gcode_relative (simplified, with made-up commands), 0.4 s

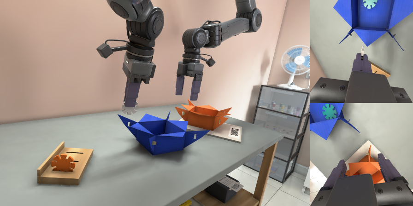R 116 -138 143, 0 0 -100, 70 -72 0, 80. L 249 123 146, 17 -17 -97, -55 80 -24, 3. Base. Camera 69 624 270, 21 -95 -23, -97 -24 11

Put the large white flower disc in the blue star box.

T2 G91 G1 X-43.3 Y-66.2 Z-55.9 A-6.8 B-2.1 C7.9 S0.4
